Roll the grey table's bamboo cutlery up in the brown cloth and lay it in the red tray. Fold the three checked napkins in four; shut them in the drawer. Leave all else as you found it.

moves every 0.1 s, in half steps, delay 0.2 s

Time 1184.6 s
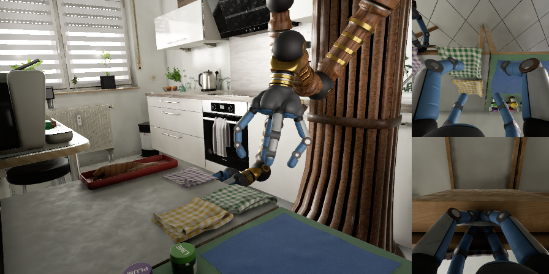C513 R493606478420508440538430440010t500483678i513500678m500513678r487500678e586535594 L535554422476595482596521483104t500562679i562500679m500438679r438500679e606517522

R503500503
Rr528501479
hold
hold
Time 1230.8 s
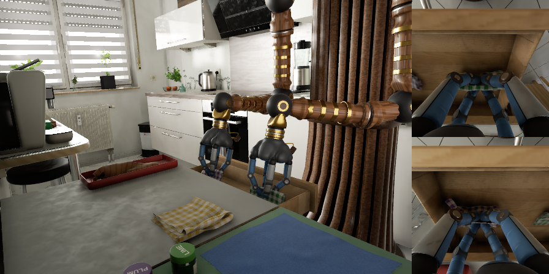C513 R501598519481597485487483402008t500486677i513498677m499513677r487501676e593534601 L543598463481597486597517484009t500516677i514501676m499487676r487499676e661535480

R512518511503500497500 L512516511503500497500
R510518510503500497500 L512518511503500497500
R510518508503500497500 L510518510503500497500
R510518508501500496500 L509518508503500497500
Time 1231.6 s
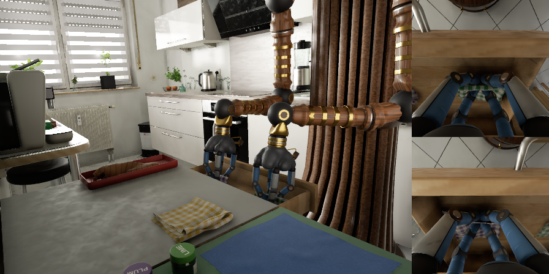C513 R506606523487599490486488402008t500486677i513498677m499513677r487501676e593534602 L548606467486599490598512485009t500516677i514501676m499487676r487499676e662534479

hold
R502502502
R502502502 L502500502
hold
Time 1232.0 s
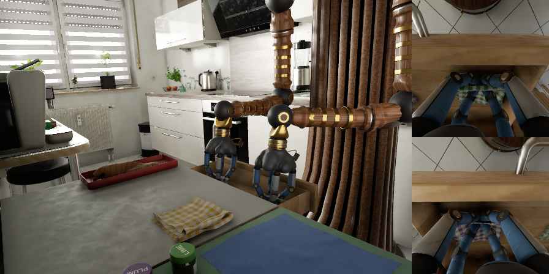C513 R507607523488599490486489402008t500486677i513498677m499513677r487501677e593534602 L548607468487599491598511485009t500516677i514501676m499487676r487499676e662534479

L502500502500500498500
R503504505503500497500 L503502505503500497500
R505504505505500495500 L505504505505500495500
R505504505506500493500 L507504504506500493500
R505504505506500493500 L507502506504500491500
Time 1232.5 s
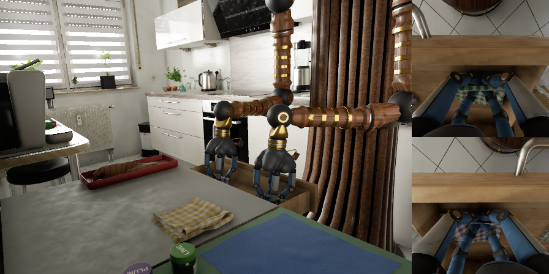C513 R507607523490599492486490401008t500486677i513498677m499513677r487501677e593534602 L549607468489599492598510485009t500516677i514501676m499487676r487499676e661534479

R505504505506500493500 L505502507504500491500
R505504505506500493500 L505504507506500493500
hold
hold
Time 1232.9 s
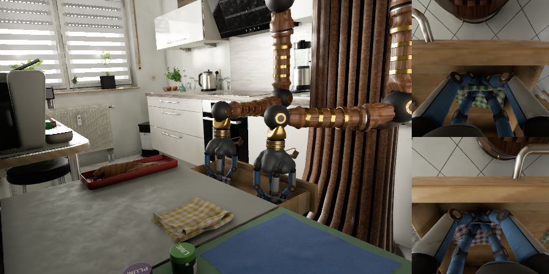C513 R509608524495600496486495401008t500485677i513498677m499513677r487501677e591534599 L550608469495600496599504485009t500516677i514501676m499487676r487499676e658535482

hold
hold
R501500504t500501500i498502499m501498499r502499500 L502498502t500499500i499499500m501500500r500501500
Rt500496501i505502501m501505501r495499501 Lt500504501i504499501m501495501r494501501
R502500502t500495501i507502502m501506502r494499502 L502498502t500505501i507499502m501492502r492501502
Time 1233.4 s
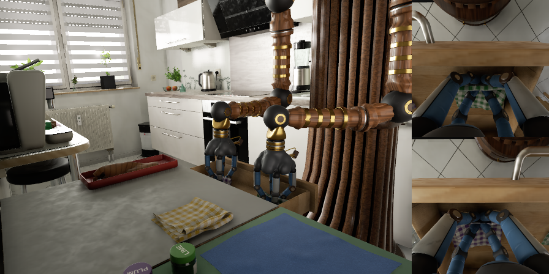C513 R509608524496600497485497401008t500485677i513498677m499513677r487501677e590535598 L550608469496600497599504486009t500516677i514501676m499487676r487499676e658535483

R502500502t500490501i512501502m501512502r488499502 Lt500509501i510499502m500489502r488500502
R502498502t500497501i505500501m501505501r495499501 L502498502t500504501i505500502m500494502r494500502
Rt500494500i507500500m500507500r493500500 Lt500506501i507500501m500493501r493500501
R500500502t500498500i503500500m500503500r498500500 L502498502t500503500i504500500m500497500r497500500
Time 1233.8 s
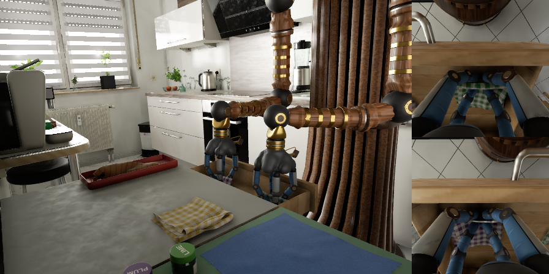C513 R509607525496600497485497401026t500477679i522500679m500522679r477500679e591535598 L550607469496600497599504486027t500523678i523500679m500477679r477500678e658535482

R499500504t500493500i507500500m500507500r493500500 Lt500506500i506500500m500494500r494500500
R501500504t500498500i503500500m500503500r497500500 L502498502t500502500i502500500m500498500r498500500
R502500502t500493500i507500500m500507500r493500500 Lt500506500i506500500m500494500r494500500
R502498502t500498500i503500500m500503500r497500500 L502498502t500503500i503500500m500497500r497500500
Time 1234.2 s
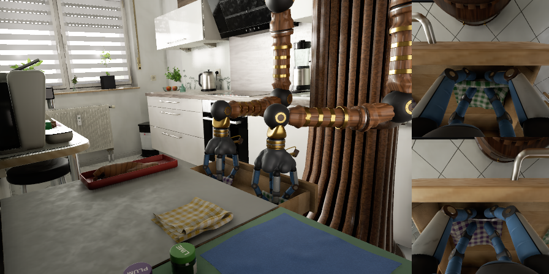C513 R509607525496600497485497401035t500472679i527500679m500527679r473500678e591535598 L551607469496600497599504486036t500528679i528500679m500472679r472500678e658535482

Rt500493500i507500500m500507500r493500500 Lt500506500i507500500m500493500r493500500
hold
L502500502
hold
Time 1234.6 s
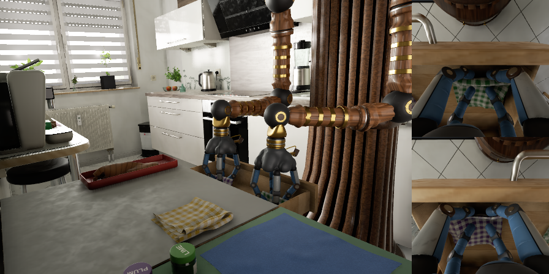C513 R509606525496600497485497401047t500467679i533500678m500533679r467500678e591535598 L551606469496600497599504486047t500534679i533500679m500467679r467500678e658535482

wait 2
R502498502 L502498502
R502494502 L502494502
R502490502 L502490502498500500500
R502486502498500502500 L501488504498502502500
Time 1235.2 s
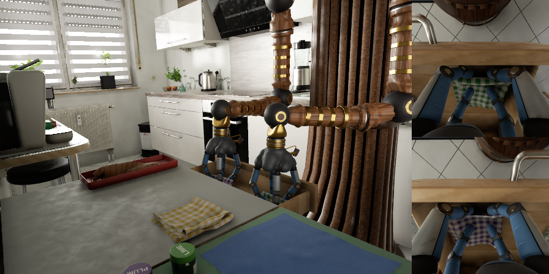C513 R509606525496600497485497401052t500464679i535500679m500535679r465500678e591535598 L551606469496600497599504486051t500535679i536500679m500464679r464500678e658535482

R502484502 L501484504
R503484505 L502482502498500502500
R503482503500500502500 L503482503
R502482502 L503480505
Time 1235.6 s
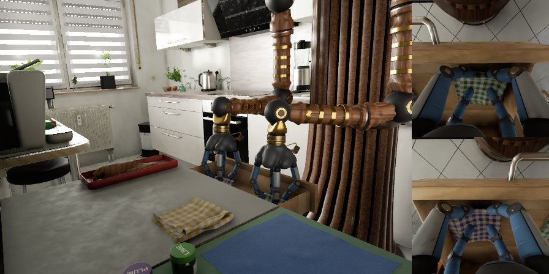C513 R510602525495600496485495401052t500464679i535500679m500535679r465500678e592534599 L551602470495600496599504485051t500535679i536500679m500464679r464500678e659535482

R502482502498500502500 L501480504498500502500
R501480504 L502482502
R501482504500500502500 L503482503500500502500
R502482502 L501480504500500502500
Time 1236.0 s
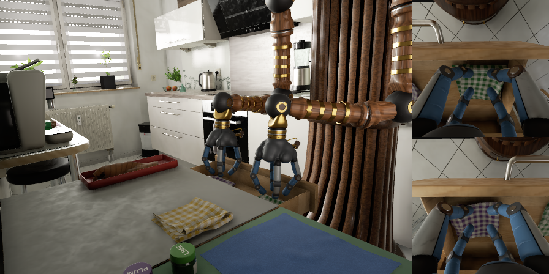C513 R510598525494600495486495401052t500464679i535500679m500535679r465500678e592534600 L551598470494600495599505485051t500535679i536500679m500464679r464500678e660535481

R503482503498500502500 L501480504498500502500
R501482504 L501482504
R501484504 L502484502e492500498
R502488502500500502500 L502484502500500502500e493500496
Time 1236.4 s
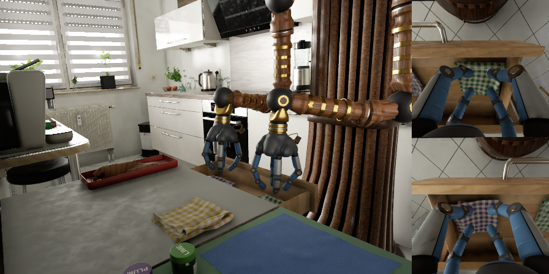C513 R510594525492600495486494401052t500464679i535500679m500535679r465500678e593534601 L551594470493600494599506485051t500535679i536500679m500464679r464500678e661535480

R502490502 L502490502
R502494502 L502494502
L502496502498500500500
R500500502
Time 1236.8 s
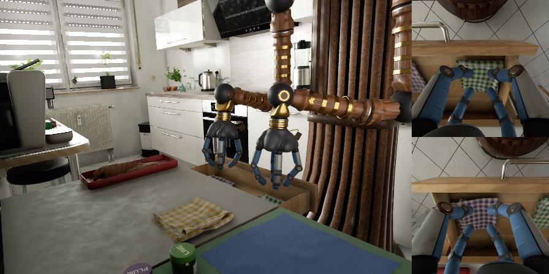C513 R510590525491599494486493401052t500464679i535500679m500535679r465500678e593534602 L552590470492599494599507485051t500535679i536500679m500464679r464500678e661535479

hold
hold
R501494504t500503500i498500500m500497500r502500500 L502492502
R501482504498500502500t500508500i492500500m500492500r507500500 L502480502
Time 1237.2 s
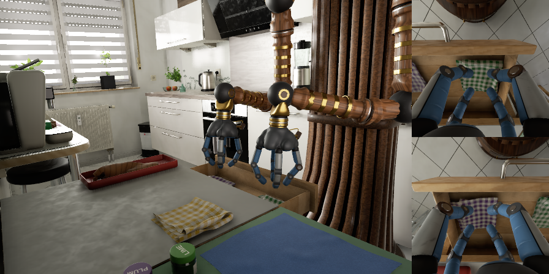C513 R510590525491599494486493401052t500464679i535500679m500535679r465500678e593534602 L552590470492599493599507485051t500535679i536500679m500464679r464500678e661535479

R501472504t500512500i489500500m500488500r511500500 L500470500
R501464506498500502500t500512500i488500500m500488500r511500500 L498462500
R501462506497500503500t500512500i488500500m500487500r512500500 L497456497500498500500
R504466509497500503500t500511500i488500500m500488500r512500500 L495454495t500503500i503500500m500497500r497500500
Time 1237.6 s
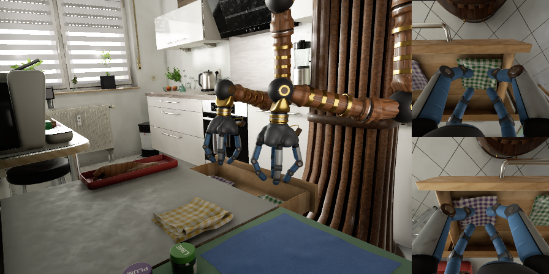C513 R510586526491599493486492401037t500472679i529500679m500529679r470500679e593534602 L552585470492599493599507485051t500535679i536500679m500464679r464500678e660535480

R511472515495500505500t500506500i494500500m500494500r508500500e499498512 L490458490500500500500t500509500i509500500m500491500r491500500
R518478520494500507500t500504499i494500499m500495499r506500499 L481462484t500514500i514500500m500486500r486500500
R527484528494498509500t500503499i496500498m500495498r504500498 L472464476500500498500t500513500i513500500m500487500r487500500
R532486533492498509500t500506497i492500496m500490495r507500496 L465468470
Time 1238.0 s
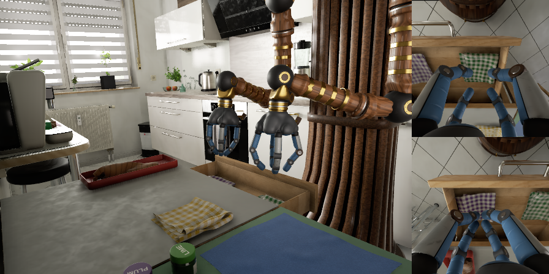C513 R511577527487599490486489402011t500485679i516500679m500516680r483500679e595533605 L550575468491599494599508485058t500539679i539500679m500461679r461500678e656535483

R534490534492500507500t500501499i499500499m500498499r501500499 L462474465
R532494533494500507500t500501499i497500499m500497498r503500499 L461478463
R527498528494500509500 L461486463500500498500
R524502523494500507500 L462492465
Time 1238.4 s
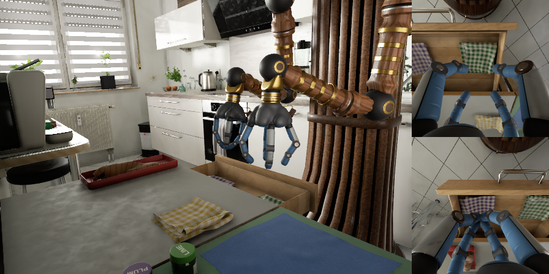C513 R518574533481597486488483402003t500488678i513500678m500511678r487500677e603530618 L543568461492600495599507485083t500552679i551500679m500449679r449500678e643534493

R520504523495500505500 L462494467e425478527
R518504520495500505500 L462496465e428476522
R519504518495500505500 L464496466498500500500
R519506518495500505500 L464496466
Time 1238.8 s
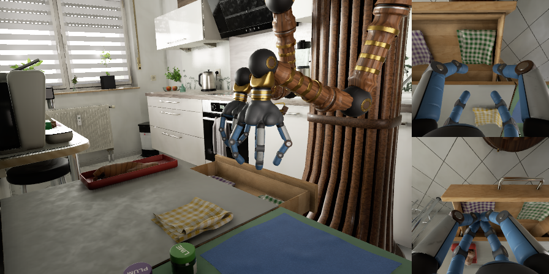C513 R523573539476595482489478403004t500488678i513500678m500511678r487500678e612524630 L533565451494600496599506485084t500552679i552500679m500448679r449500678e624529502

R517506518495500505500 L460498465498498500500
R515506515497500505500 L460498465500498500500
R515508515496500507500 L461498463500500500500
R515508515494500507500 L461498463
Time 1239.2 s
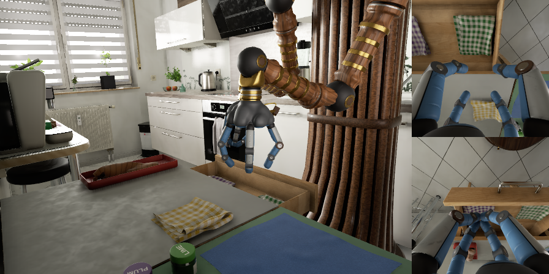C513 R527574542472594479489475404004t500488678i513500678m500511678r487500678e617520636 L526565444495600496599505486084t500552679i552500679m500448679r449500678e614525502

R515508515495500505500 L460496465498500500500
R513510515495500505500 L460496465500500498500
R513510515495500505500 L460498465e436460476
R514510513497500505500 L461500463
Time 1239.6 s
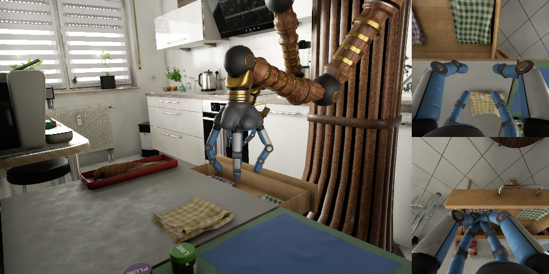C513 R530575544468592476491472405004t500488678i513500678m500511678r487500678e622515642 L517564435496600497599504486084t500552679i552500679m500448679r449500678e602519499

R512510511497500505500 L462500465
R512512513495500505500 L462500465498500500500
R510512512492500509500 L458500465
R512516513492500510500 L457500462500500500500
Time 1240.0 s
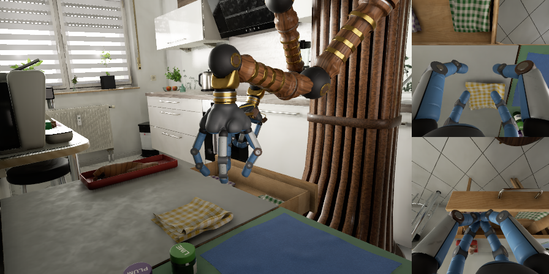C513 R532577547464590473492469405004t500488678i513500678m500511678r487500678e626510647 L508564426497600498599503486084t500552679i552500679m500448679r449500678e590512494

R512520511492500510500 L457504462
R510522510491500512500 L455506460500500500500
R510528510491500512500 L455510462500500498500
R510530508489500512500 L460510467
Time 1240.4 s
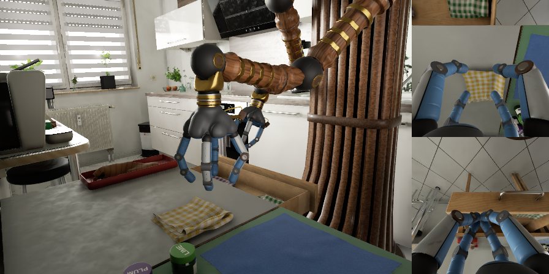C513 R534579548458585468494463407004t500488678i513500678m500511678r487500678e632504651 L498564417498600499599501485084t500552679i552500679m500448679r449500678e580503486

R509532508489500512500 L469510475500500500500
R505534505491500512500 L477512483
R501540504491500514500 L486516489
R498546502488500516500 L493518494
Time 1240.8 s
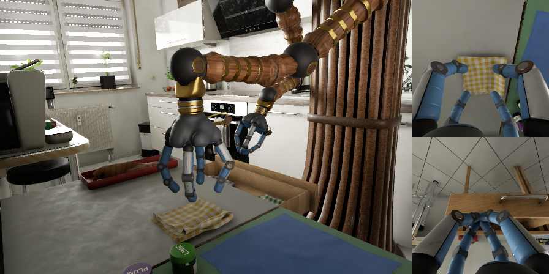C513 R536585549450578463498456410004t500488678i513500678m500511678r487500678e637499652 L489567409501600500599499485084t500552679i552500679m500448679r449500678e572492475

R496546499489500514500 L497518497
R496542499489500512500 L498518500
R496534499492500510500 L500516502
R498526500494500507500 L502510502
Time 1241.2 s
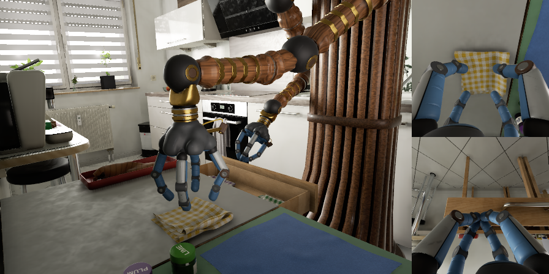C513 R535594549442569457503449414004t500488678i513500678m500511678r487500678e642500648 L486571406500600500599500485084t500552679i552500679m500448679r449500678e571489470

R500514500
hold
L503500505
hold
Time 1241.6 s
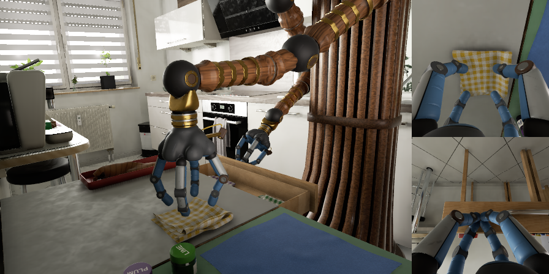C513 R534599548439564454506446416004t500488678i513500678m500511678r487500678e644502643 L485573406500600500599500485084t500552679i552500679m500448679r449500678e571488469

hold
L503506503
L503514505
L501516504502498498500
L502514502
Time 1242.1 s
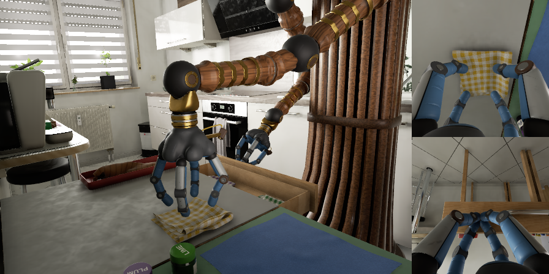C513 R534599548439564454506446416004t500488678i513500678m500511678r487500678e644502644 L485574406500600500599500485084t500552679i552500679m500448679r449500678e571488469

L503514503500500500500
L503514505
hold
L503500505
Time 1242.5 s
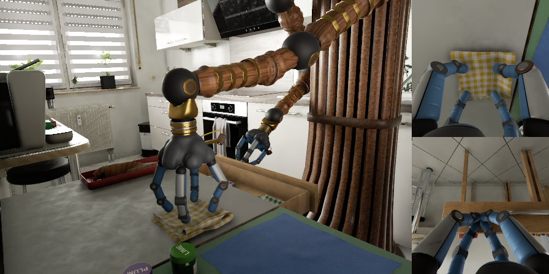C513 R534599548439564454506446416004t500488678i513500678m500511678r487500678e644502644 L485578406501600501599499486084t500552679i552500679m500448679r449500678e570487465

hold
hold
hold
L505506505
L505512505
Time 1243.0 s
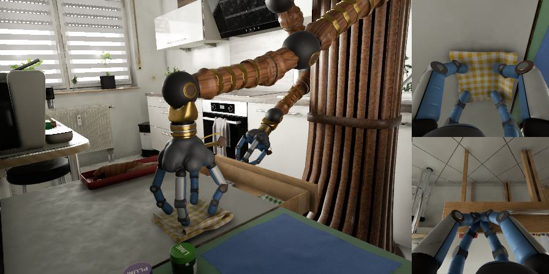C513 R534599548439564454506446416004t500488678i513500678m500511678r487500678e644502644 L485579406501600501599500486084t500552679i552500679m500448679r449500678e570487465

L505510503
L505504503
L505504505
Lr499500501
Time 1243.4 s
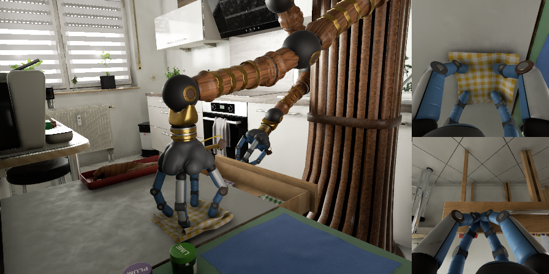C513 R534599548439564454506446416004t500488678i513500678m500511678r487500678e644502644 L485581406500600501599500486083t500552679i552500679m500449679r449500678e570486464

hold
Lm500498501
hold
L507502506r498499501
L510504508
L514504511r498499501
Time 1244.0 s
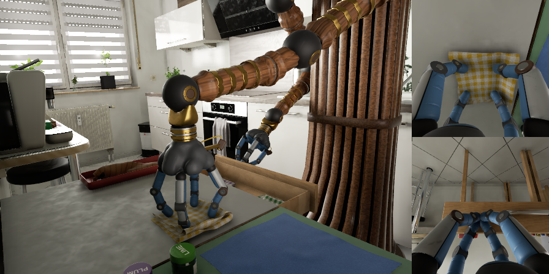C513 R534599548439564454506446416004t500488678i513500678m500511678r487500678e644502644 L485581406500600501599500486083t500552679i552500679m500449679r449501679e570486464

L517504518
L520504521m500499500
L524506523i501500500
L525506526r500501500
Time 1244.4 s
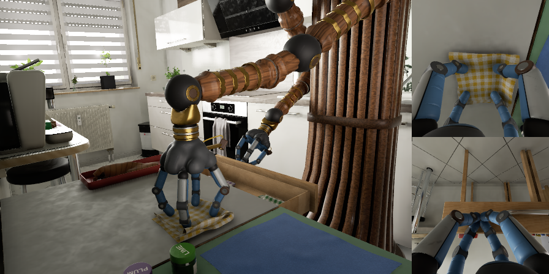C513 R534599548439564454506446416004t500488678i513500678m500511678r487500678e644502644 L486581407500600500599500486084t500552679i551500679m500448679r447499679e572489467

L527506526r501501500
L525506526m500501500
L525506526r501502500
L525506526
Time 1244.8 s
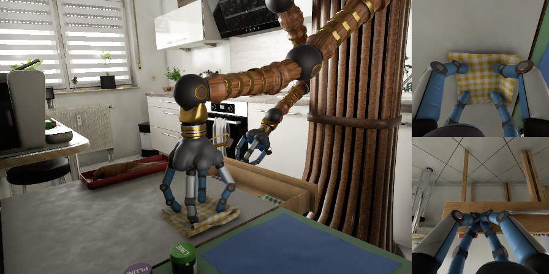C513 R534599548439564454506446416004t500488678i513500678m500511678r487500678e644502644 L490581412500600500599500486085t500552679i551500679m500447679r447499679e576496474

L527508526i502501501m501501500
L527506526r502502500
L527506526
L525506526
